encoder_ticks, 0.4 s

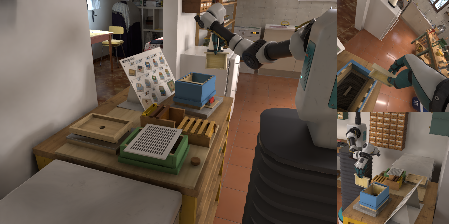R joints 48 52 61 2 -104 59, 386 -720 295, -3 5 -100, -14 -99 -5, 10, tips 15 34 125, 24 59 126, 7 59 126, -10 42 56, -22 42 51. Torso joints 434. Base. Camera 196 675 572, 28 -86 -42, -95 -32 1
2593,2641,2746,2068,861,2725,10,15,34,125,24,59,126,7,59,126,-10,42,56,-22,42,51,434,0,0,2048

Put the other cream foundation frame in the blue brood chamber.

2590,2642,2751,2070,858,2726,0,19,62,113,21,44,119,5,45,119,-10,43,56,-22,42,51,434,1,3,2149
